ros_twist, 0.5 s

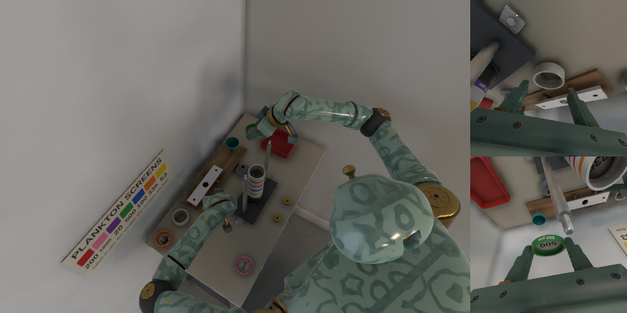R 598 -110 263, 49 22 -84, -40 91 0, 57. L 545 78 50, 47 -26 -85, 49 87 1, 69. Base. Camera 116 291 1051, 46 -30 -83, -57 -82 -1

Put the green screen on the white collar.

right_twist: {linear: {x: -0.150, y: 0.126, z: 0.027}, angular: {x: 0.00, y: 0.00, z: 0.00}}
right_gripper: {position: 0.052}
left_twist: {linear: {x: 0.000, y: 0.000, z: 0.000}, angular: {x: 0.00, y: 0.00, z: 0.00}}
left_gripper: {position: 0.069}
cmd_vel: {linear: {x: 0.000, y: 0.000}, angular: {z: 0.000}}
